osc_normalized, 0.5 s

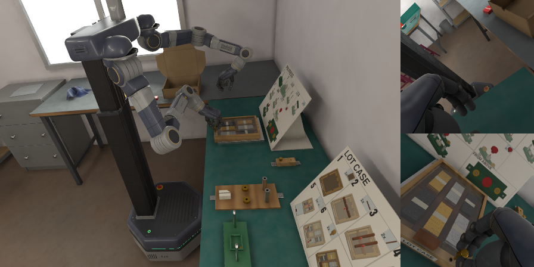R 381 -17 77, 4 0 -100, 100 0 4, 5, tips 15 36 124, 24 56 126, 6 56 125, -10 43 56, -22 42 51. L 452 291 141, -4 0 -100, 100 0 -4, 28, tips 15 -25 124, 24 -67 125, 6 -68 125, -10 -40 66, -22 -39 60. Base. Camera 441 -1094 782, -11 82 -56, 99 5 -12

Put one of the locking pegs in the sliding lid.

[0.003, -0.007, -0.069, 0.067, -0.048, -0.001, 1.00, 0.004, 0.009, 0.000, -0.003, -0.007, -0.005, 0.000, 0.000, 0.000, 0.000, 0.000, 0.000, 0.000, 0.000, 0.000, 0.000, 0.000, 0.000, 0.000, 0.000, 0.000, 0.42, 0.000, 0.000, 0.000, 0.000, 0.000, 0.000, 0.000, 0.000, 0.000, 0.000, 0.000, 0.000, 0.000, 0.000, 0.000, 0.000, 0.000, 0.000]
